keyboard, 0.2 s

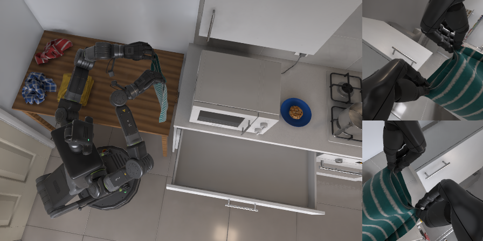R -45 1080 586, 72 64 27, 38 -68 62, 0, tips 16 41 124, 23 53 126, 3 46 124, -13 47 122, -28 49 109. L -86 1078 701, 72 64 26, -69 68 24, 0, tips 15 -44 125, 22 -54 127, 3 -50 126, -13 -47 122, -27 -49 109. Base. Camera 2441, 5 94 34, 100 -5 0

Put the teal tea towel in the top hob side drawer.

-
